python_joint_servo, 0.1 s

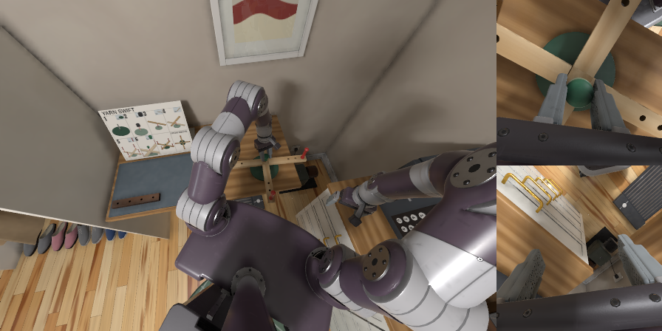R joints 10 1 32 127 3 19 -13, 326 -229 244, -1 1 -100, 0 100 1, 94. L joints -1 44 28 79 19 39 35, 482 137 131, -17 -20 -96, -77 64 0, 32. Torso joints 819. Base. Camera 37 27 880, 42 20 -88, 42 -91 -1
right.servo_j([0.176, 0.021, 0.559, 2.216, 0.045, 0.335, -0.221])
right.gripper.move(0.094)
left.servo_j([-0.013, 0.764, 0.484, 1.383, 0.333, 0.683, 0.612])
left.gripper.move(0.032)
torso.move(0.819)
base.move(0.000, 0.000, 0.000)

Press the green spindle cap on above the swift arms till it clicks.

left.servo_j([-0.013, 0.769, 0.488, 1.380, 0.338, 0.673, 0.606])
left.gripper.move(0.023)
base.move(0.000, 0.000, -0.001)
